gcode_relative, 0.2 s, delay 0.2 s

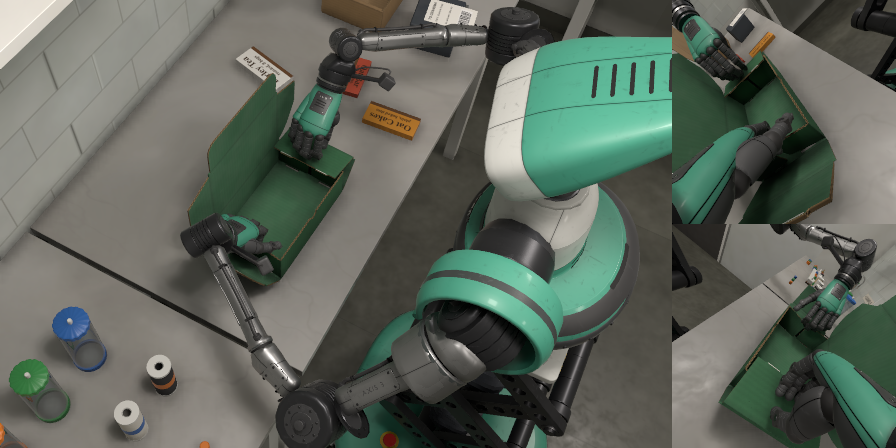R 452 -132 88, 0 2 -100, 2 100 2, 13, tips 15 32 123, 21 59 123, 4 62 123, -12 64 121, -27 65 109. L 467 158 62, 5 15 -99, 1 99 15, 0, tips 64 -96 80, 23 -80 104, 4 -84 111, -14 -77 106, -32 -69 91. Base. Camera 70 706 1321, 19 -48 -85, -89 -46 6

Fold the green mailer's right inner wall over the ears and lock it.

T1 G91 G1 X0.9 Y-12.0 Z10.4 A5.4 B-0.4 C0.4 S21.9
T2 M100 (index) 0.7 -0.5 1.0
